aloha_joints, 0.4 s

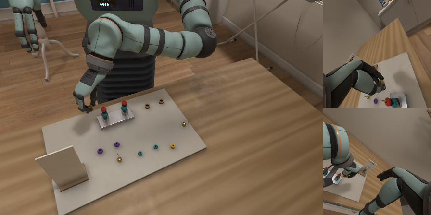R joints 106 78 -65 129 -130 105 -136, 435 -171 1134, 0 0 -100, 100 0 0, 81, tips 13 -10 103, 18 89 104, 3 90 105. L joints 77 23 -55 96 75 -95 74, 507 -83 961, 0 -1 -100, -82 57 0, 6, tips 13 -28 105, 21 -47 105, 6 -47 105. Torso joints 230. Camera 895 31 1401, -63 14 -76, 13 99 8
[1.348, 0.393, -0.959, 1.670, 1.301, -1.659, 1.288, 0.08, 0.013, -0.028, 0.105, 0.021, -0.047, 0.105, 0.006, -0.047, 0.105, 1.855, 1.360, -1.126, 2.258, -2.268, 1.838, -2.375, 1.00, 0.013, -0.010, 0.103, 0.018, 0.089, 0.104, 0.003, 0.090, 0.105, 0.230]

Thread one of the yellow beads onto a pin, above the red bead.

[1.345, 0.493, -0.931, 1.801, 1.390, -1.726, 1.340, 0.00, 0.013, -0.034, 0.103, 0.020, -0.044, 0.105, 0.005, -0.045, 0.104, 1.854, 1.361, -1.126, 2.257, -2.268, 1.837, -2.376, 1.00, 0.013, -0.010, 0.103, 0.018, 0.089, 0.104, 0.003, 0.090, 0.105, 0.230]
